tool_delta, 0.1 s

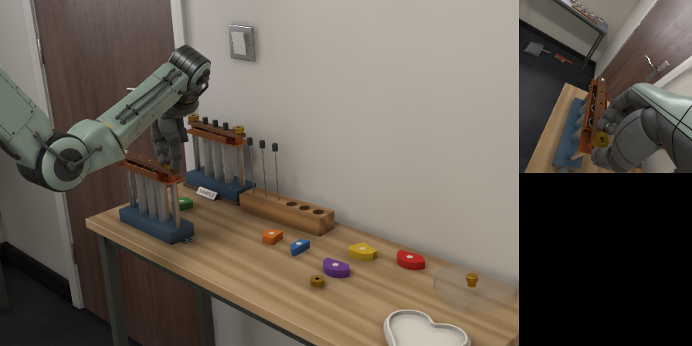R -228 555 1547, 1 100 1, -44 0 90, 32, tips 19 30 149, 31 82 150, 8 82 150, -14 48 79. Base. Camera 749, -2 36 93, 100 5 0

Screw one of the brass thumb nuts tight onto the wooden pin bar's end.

R501500500500500501499t500501500i500498500m500499500r500500499 B500500500
